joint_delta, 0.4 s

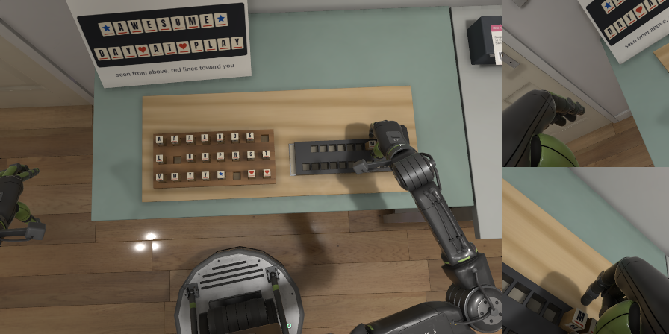R joints 69 85 -64 102 72 -62 30, 475 -474 69, -1 0 -100, 99 -17 -1, 20, tips 15 23 125, 15 72 125, 6 44 67, -10 41 60, -22 40 54. L joints 95 63 -59 106 77 -96 38, 481 312 244, 0 0 -100, -100 0 0, 96, tips 15 12 123, 21 -106 124, 4 -106 125, -13 -107 122, -28 -104 102. Torso joints 292. Base. Camera 329 -125 1060, 15 -3 -99, -20 -98 -1

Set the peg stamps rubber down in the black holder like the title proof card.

R558438489566451409608501t500499500i500499500m500500506r500499506l501499505 L499501500501500501500500 B500500500
